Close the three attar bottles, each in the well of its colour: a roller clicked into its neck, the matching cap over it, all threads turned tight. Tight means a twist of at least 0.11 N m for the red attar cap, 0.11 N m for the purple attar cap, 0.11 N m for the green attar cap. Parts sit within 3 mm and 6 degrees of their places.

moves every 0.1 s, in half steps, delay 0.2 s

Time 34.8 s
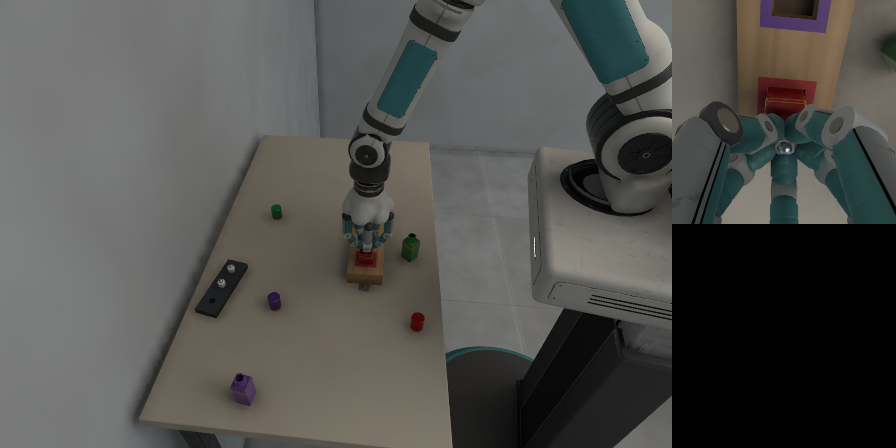C544 R513672417500600500556500417009t500488645i511497645m508511646r493510646l488497646e559519405

hold
R503496501
hold
Rt500518488i473509479m483477479r517477479l528508479
R503504501t500507496i489504494m493490494r507490494l512504494
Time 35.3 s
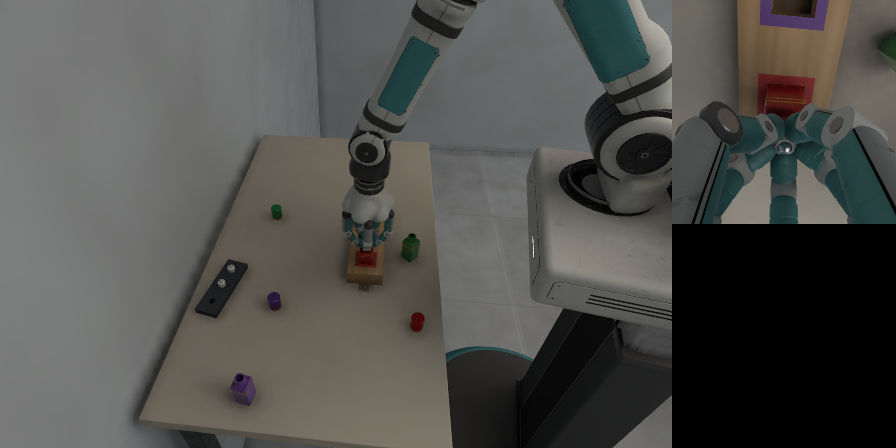C544 R513671417500600500556500417009t500488645i511497645m508511646r493510646l488497646e559518405

R503510501t500499500i499500500m500500501r501500500l500501500
Ri500500499m500501500r500500499l500500499
R504502502t500500499m500501499r500500499l500500499
Rt500500499i500501499r501500499l500500499
R503500501t500498499i501500499m501502499r500502499l498500499
R503492501t500494500i506498500m504506500r497506500l493498500
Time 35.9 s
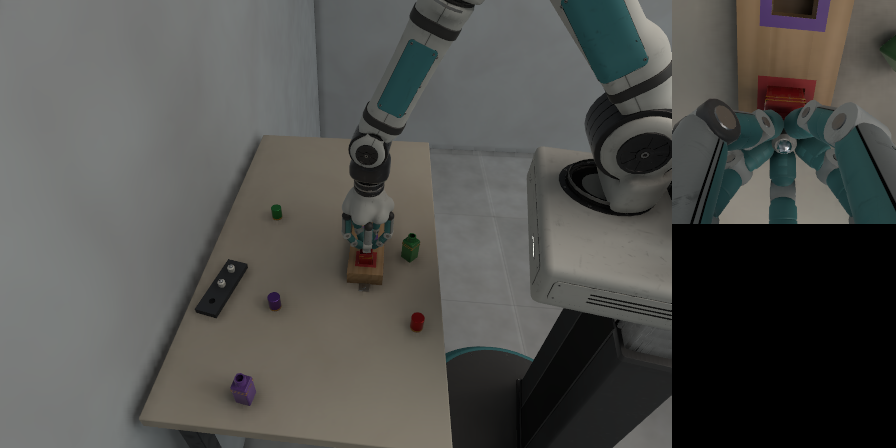C544 R513672417500600500556500417014t500485646i514495646m509512647r490512646l486495646e558519405

R503480501t500489501i512497500m507510500r494510500l488496500
R505462497500498500500t500487501i514496500m507510500r492511500l488496500
R508452490500496500500t500490501i511496501m506508501r493509501l490496501
R519460474500494500500l494498501
R531476452500492500500
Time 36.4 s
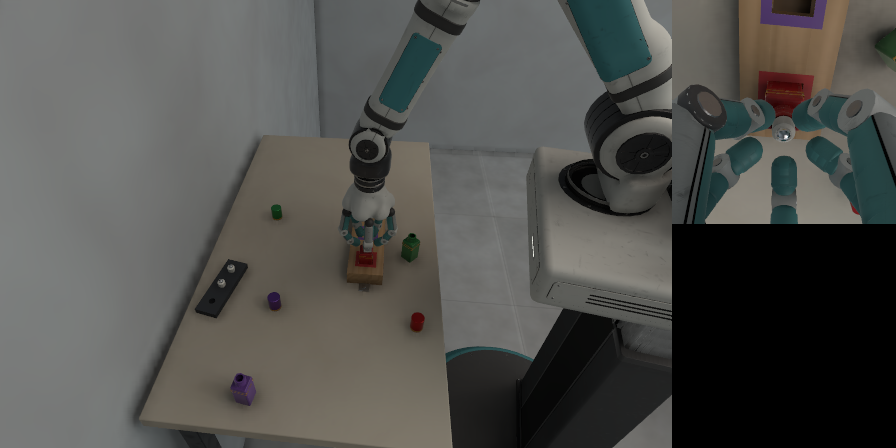C544 R514666416500600500557500418038t500473646i526492646m516522646r484522646l474492646e564514403

R542498431500492500500t500499500
R549516420500492500500
R551528416500490500500
R554534417497490499500
R554540420497492499500
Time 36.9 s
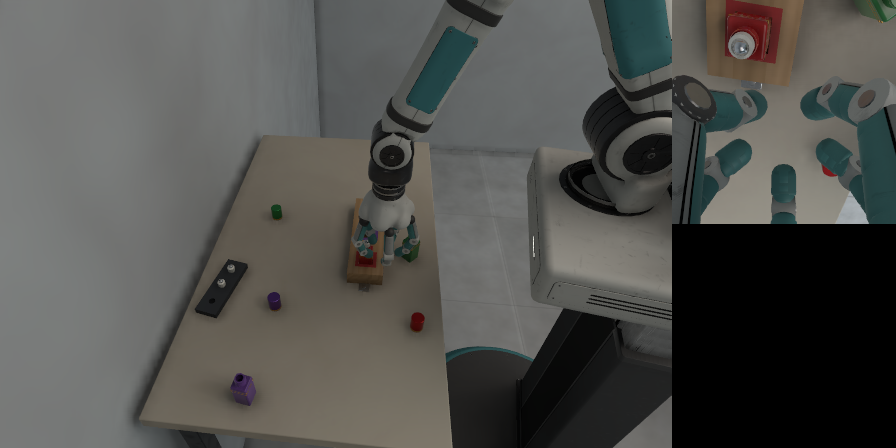C544 R523664401500600501562501422046t500469646i530490646m518525647r481525647l470490647e569511396

R548544425498492501500
R539546438498492501500
R529546456499492498500
R518536477499494498500
R508524490498496501500
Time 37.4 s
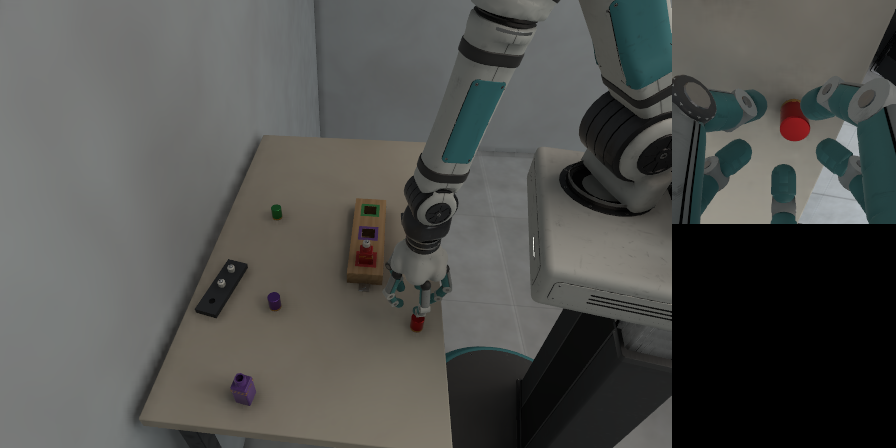C544 R535676380500600501569500428046t500469646i530490646m518525647r481525647l470491647e563515384

R503512498
hold
hold
R503506501t500501500i499501500m499499500r501499500l502500500
R504514502t500505500i496502500m497496500r503496500l505501500
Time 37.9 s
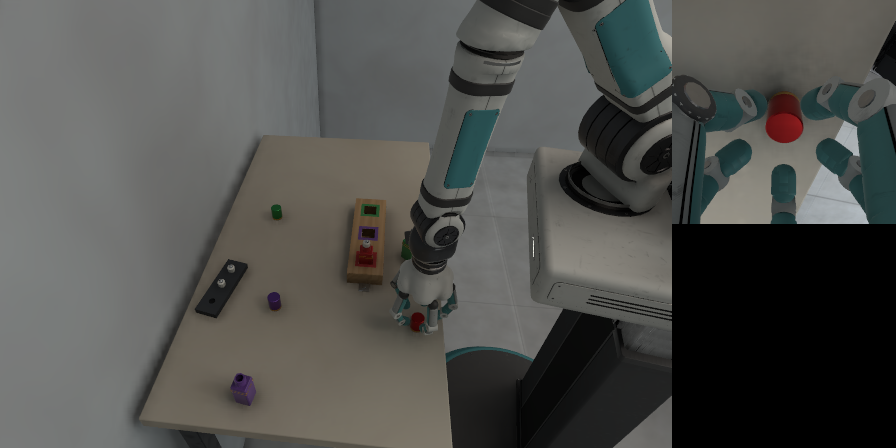C544 R538682376500600500571500430046t500469646i530490646m518525647r481525647l470491647e557519381

R504520502m496496500l505502500
R501522502t500505500i495501500m496495500r503496500l505502500
R501518502t500505500i495501500m496495500r504495500l505502500
R503510501t500505500i495501500m497495500l505502500
Rt500505500i495502500m497495500r504495500l505502500
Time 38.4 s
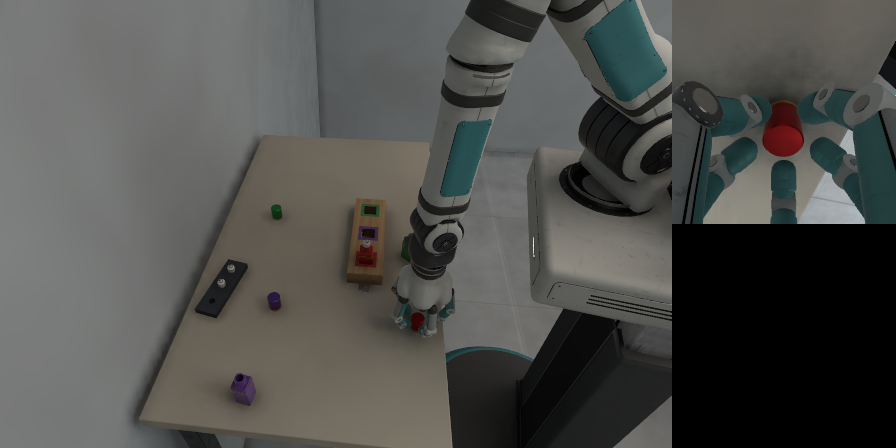C544 R538687376500600500571500430035t500475646i525492647m514520647r484521647l476492647e552524380

Rt500505500i495502500m496495500r504495500l506502500
R501498502t500505500i495502500m496495500r504495500l506502500
Rt500499500i495502500m499499499r501499499l501500499
Rt500503498i496501498m496494496r503495497l505501497
R501498502500498500500t500508496i491503495m492489493r507490494l511503494
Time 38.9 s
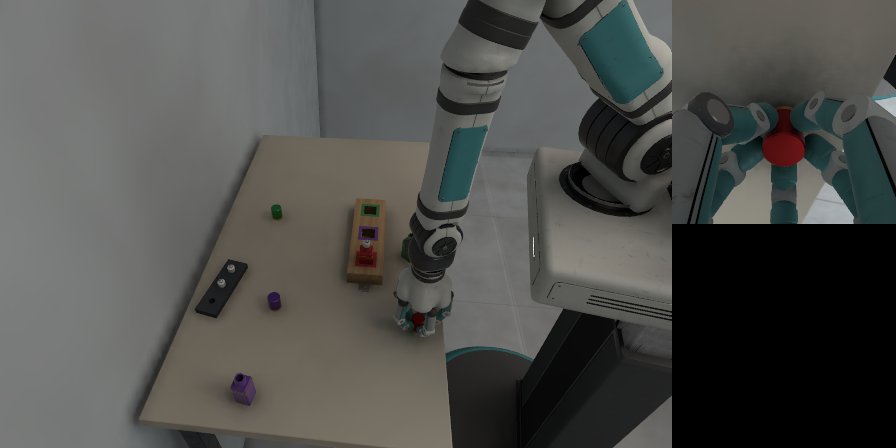C544 R538688376500600500571500430023t500480647i519494647m511516648r488516648l481494648e551524380

R501488502t500512494i486504491m490486491r510486491l516506491
R499478506500496500500t500512494i485505491m490486491l516506491
R492464521500494500500
R480452540500492500500i486504492
R469446560500492500500
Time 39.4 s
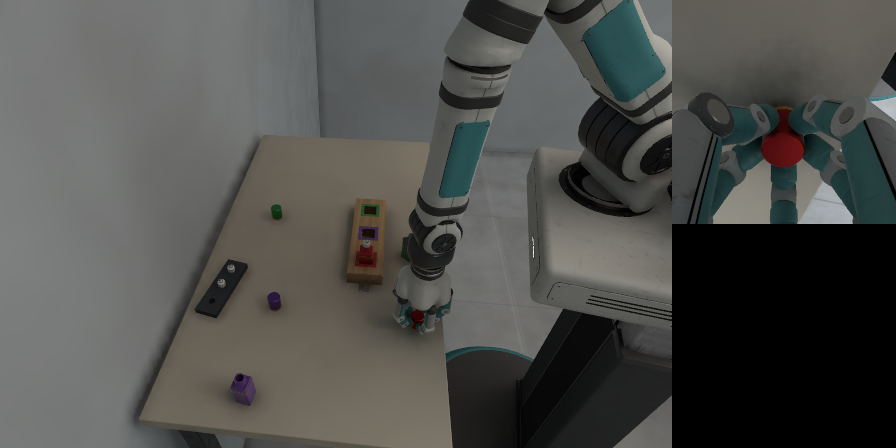C544 R537685377500600500573500431021t500481646i518494646m510514647r489515647l482494647e553522380

R460442572500492500500l516506491
R454442581500492500500
R452446582500492500500
R453450583502492499500
R454452581502492499500
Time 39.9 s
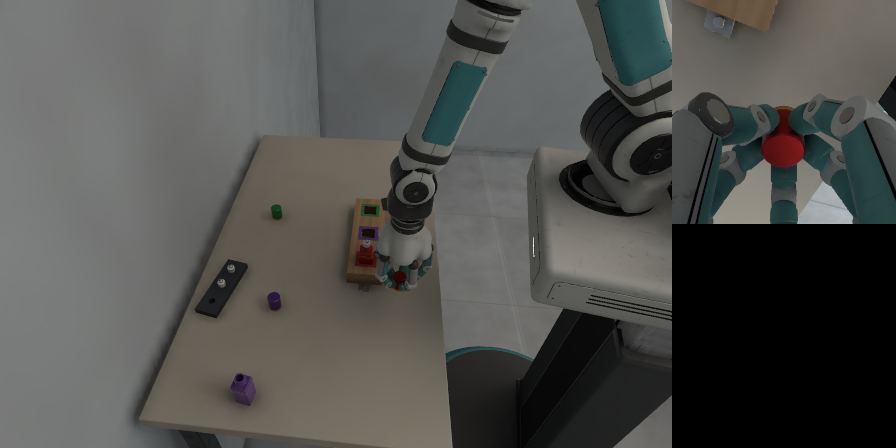C544 R528671393500600500578500437021t500481646i518495646m510514647r489515647l482494647e565513393

R458464573501492502500
R467478561501492502500
R479492542502492499500
R489504521
R498506508501498502500i486503492l515507491
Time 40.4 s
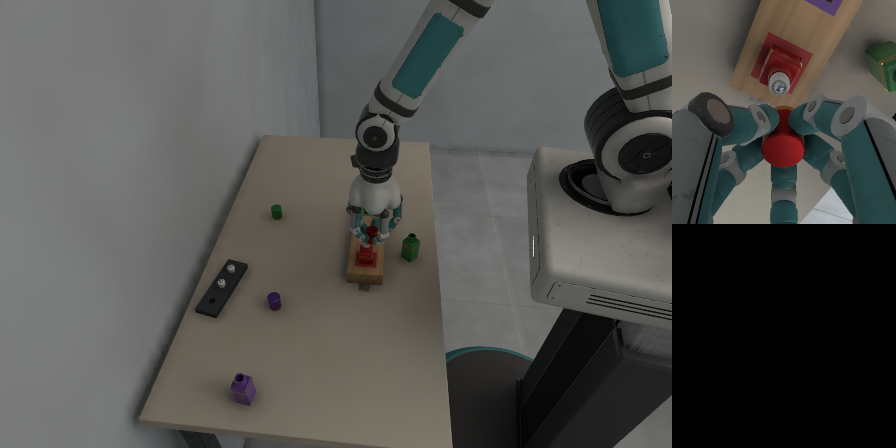C544 R515660414500600500582500443021t500481646i518495646m510514647r489515647l482494647e569512401

hold
hold
hold
R501506502
R501514502
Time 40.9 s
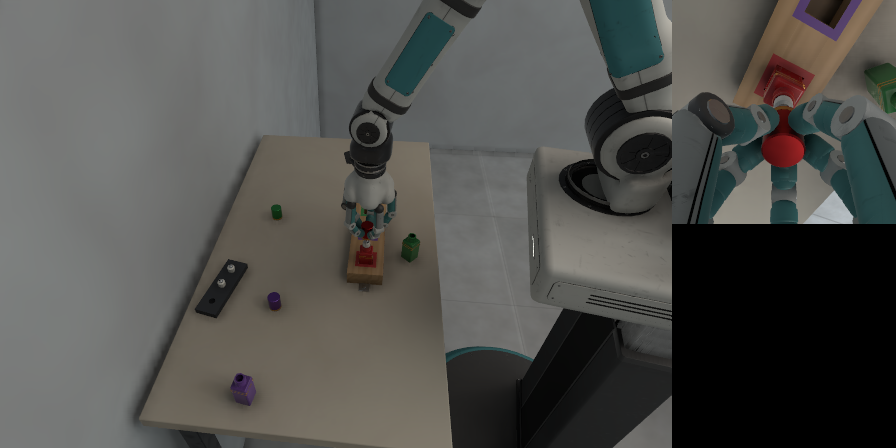C544 R514661417500600500584500445021t500481646i518494646m511514647r489515647l482494647e567513403

R502518503
R504518502
R503518501
R503518501
R503516501
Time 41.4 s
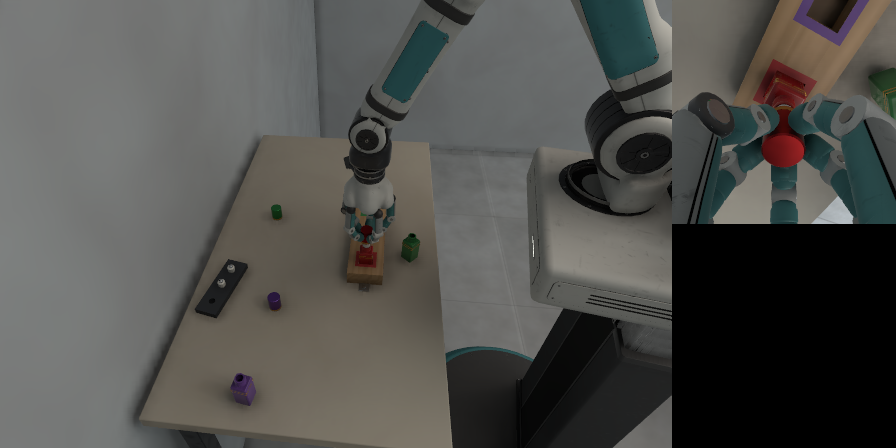C544 R513665417500600500584500445021t500481646i518494646m511514647r489515647l482494647e564515404

R503514501
R503510501
R503506501500504500500
R503502501500524500500
R503502501500548500500
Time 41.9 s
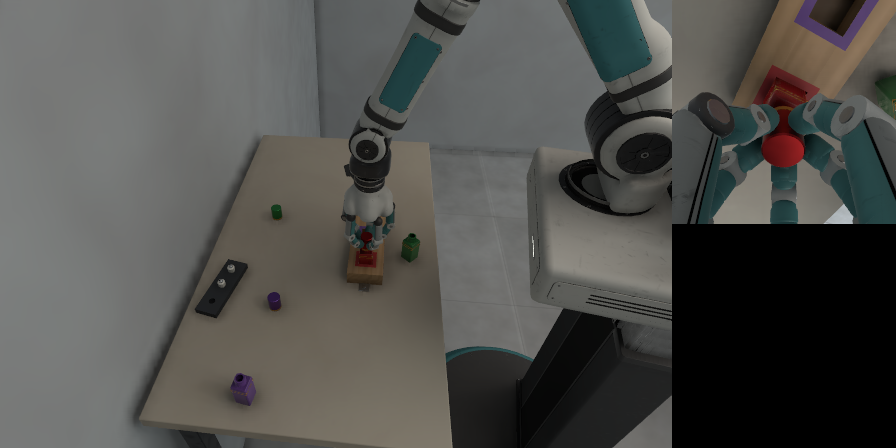C544 R513669417500600500584500445021t500481646i518494646m511514647r489515647l482494647e560517405

R501502502500574500500
R503502501500594500500
R503502501500602500500
R503502501500602500500
R503502501500602500500
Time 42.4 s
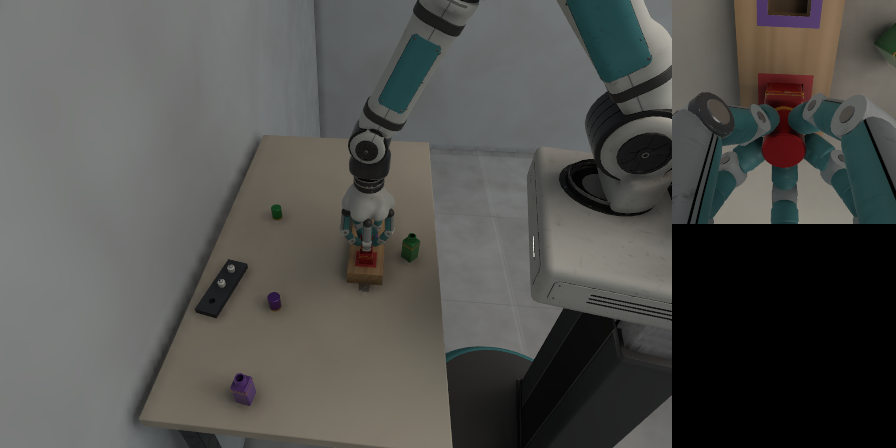C544 R513670417500600500535500406021t500481646i518494646m511514647r490515647l482495646e560517405

R503502501500602500500i485503492m489487491r508486491l515505492
R504502500500604500500
R504502500500604500500
R504502500500602500500
R504502500500602500500
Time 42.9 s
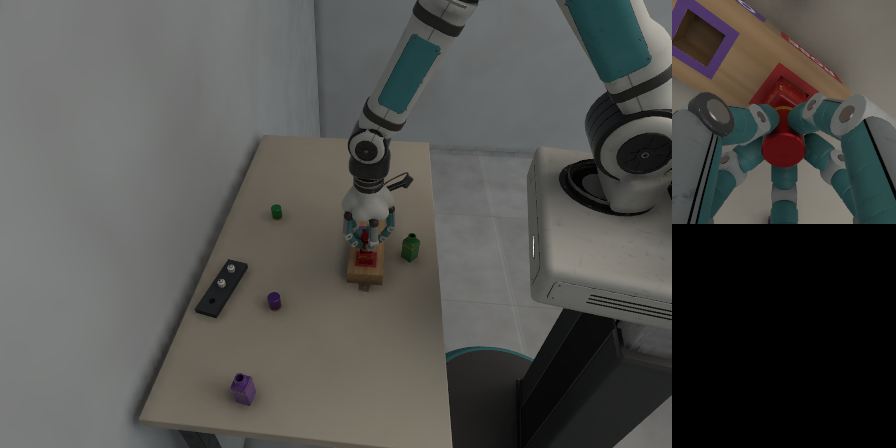C544 R513670417500600500451500413021t500481646i518494646m511514647r490515647l482494647e560517405

R504502500500604500500
R504502500500604500500
R504502500500602500500
R504502500500602500500
R506502501500602500500
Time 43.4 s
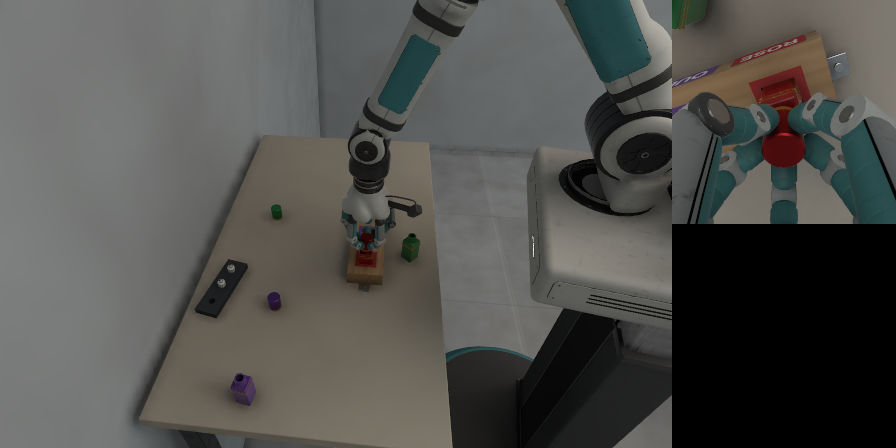C544 R513670416500600500400500502021t500481646i518494646m511514647r489515647l482494647e560517404

R506502501500604500500
R504502500500604500500
R504502500500602500500
R504502500498602501500
R503502501499604503500
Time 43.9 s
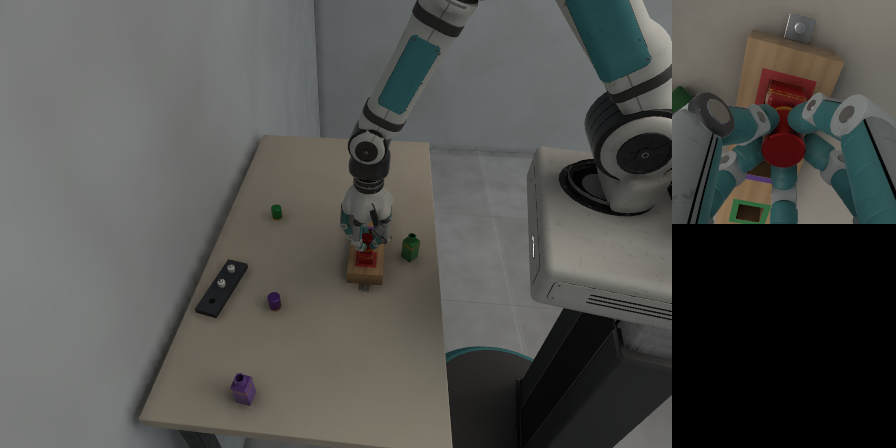C544 R513670416501600500438500578021t500481646i518494646m511514647r489515647l482494647e560517404

R503502501500604500500i486504492m489488491r507486492l515505492
R503502501500602500500
R503502501500602500500
R503502501500604500500
R503502501500604500500
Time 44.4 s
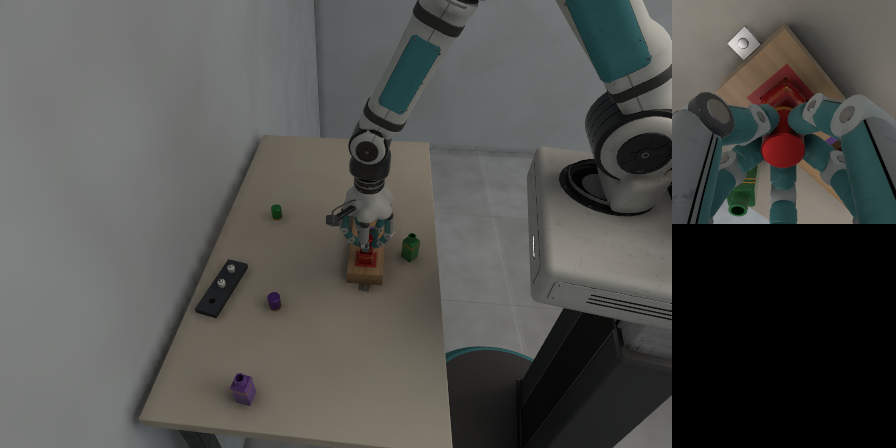C544 R514670417500600500539500592021t500481646i518494646m510514647r489514647l482494647e560517405

R503502501500602500500
R503502501500590500500
R503502501501572502500
R503500501501546502500
R502500499500520500500
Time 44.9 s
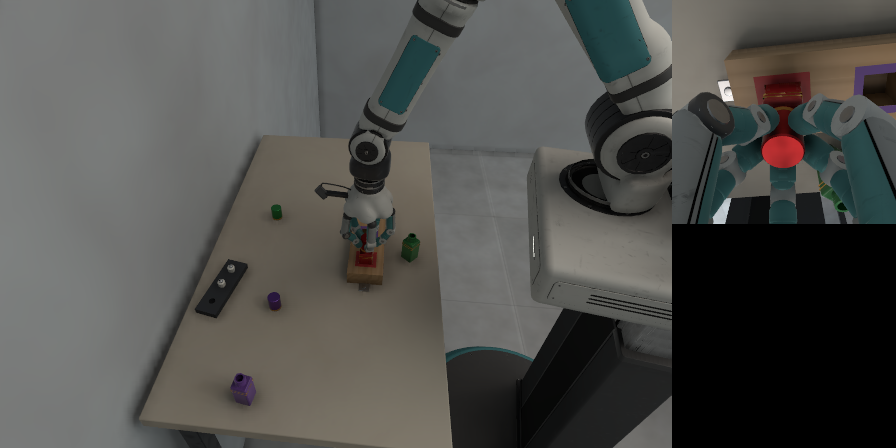C544 R514670416501600500594499533021t500481646i518494646m510514647r489514647l482494647e560518405

hold
hold
Ri486502493m490488492r509488492
R501502502500502500500t500505498i493501497m495494497r504494497l507503497
R501502502500504500500t500499500i500501500m500499500r500499500l500500501
Ri501500500m500501500r499500500l499500500
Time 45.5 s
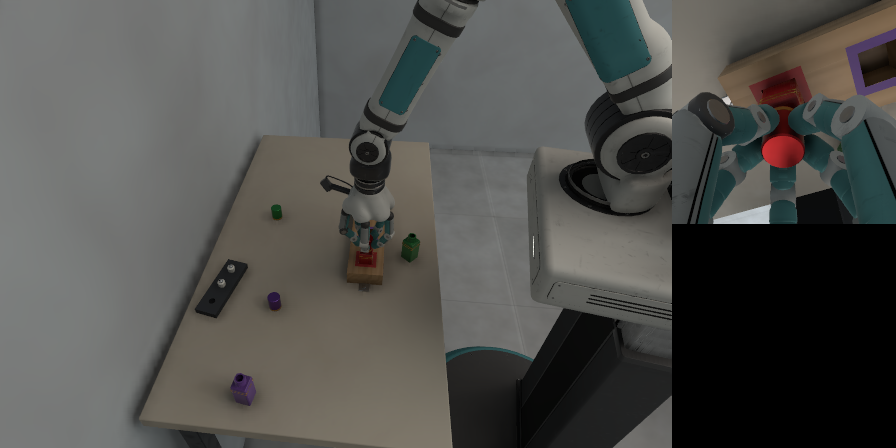C544 R514670416500600500599500512021t500481646i518494646m510515647r489515647l482494647e560517404

R503502501500496500500t500499500
R503502501500476500500i501499499m500501499r499500499l499499499
R503500501498452501500t500498499m501501499r499501499
R503500501498426501500t500494500i505498500m504504500r497505500l494498500
R503498501500408500500t500495500i506498501m504505500r497505500l495499500
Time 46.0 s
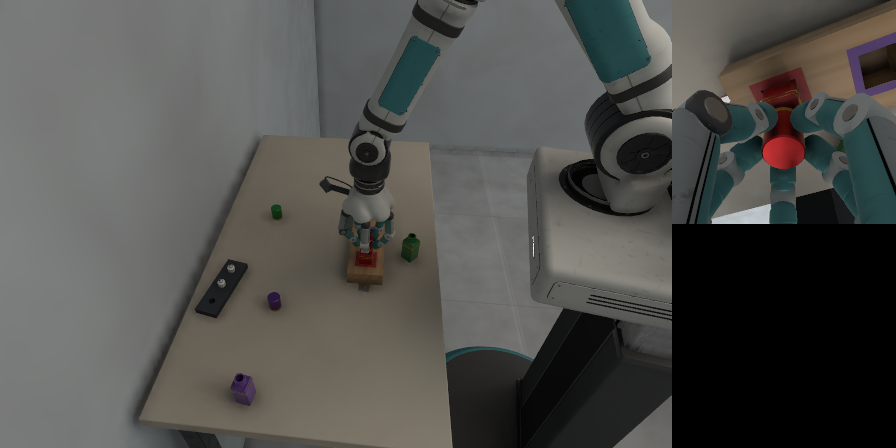C544 R514670416501600501598499519025t500479647i520494646m511516647r487516647l480494647e560518405

R503498501500400500500t500498500i504499501m503503500r498504500
R501498502500398500500i501500501l499500500
R502498503500398500500
R503498501500398500500i499500500
R503498501500398500500
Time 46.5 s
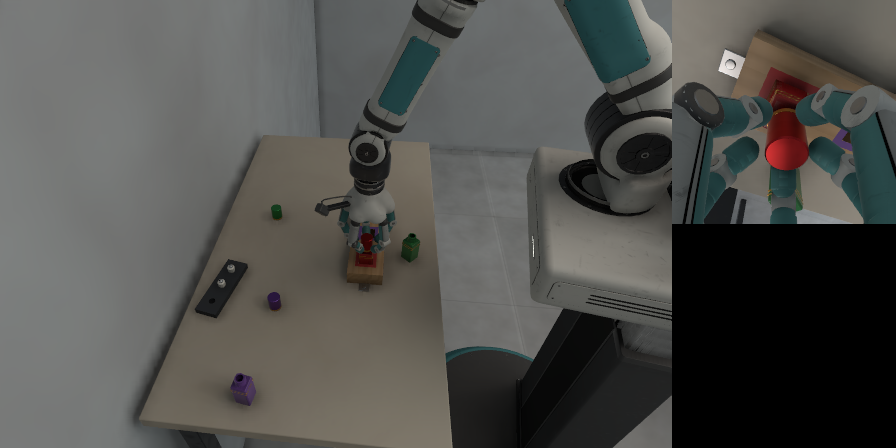C544 R513670416500600500542500591035t500475646i525492647m515521647r485521647l476492647e560518405

R503498501500398500500
R503500501500400500500
R503500501500400500500
R501498502499398498500
R502498503499398498500
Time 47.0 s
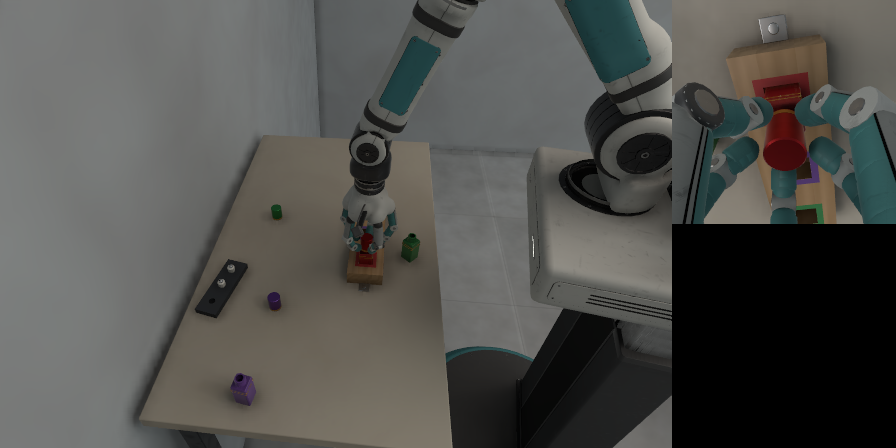C544 R514670416500600501448499586036t500475646i524492647m515521647r485521647l476492647e560518404

R504498502500398500500
R503498501500398500500
R503498501500398500500
R503500501500398500500
R503500501500398500500
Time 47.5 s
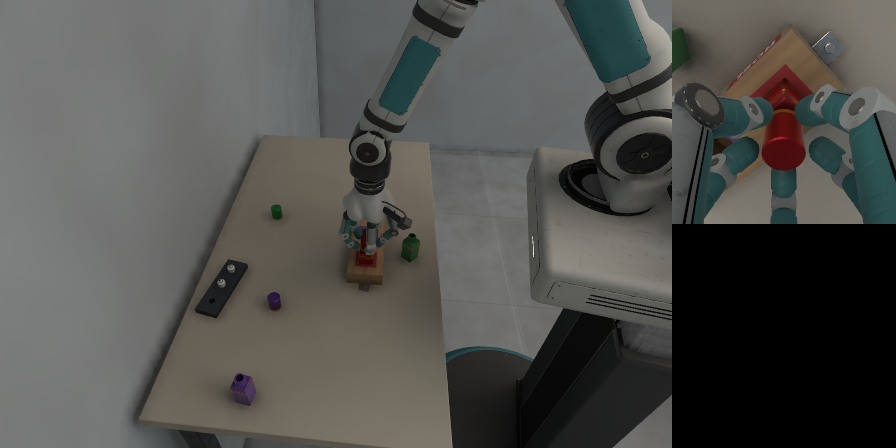C544 R514670416500600501401500514036t500475646i524492647m515521647r485521647l476492647e560518404

R501498502500398500500
R501498502500398500500
R503498501500400500500
R503498501499400498500
R503498501499398498500
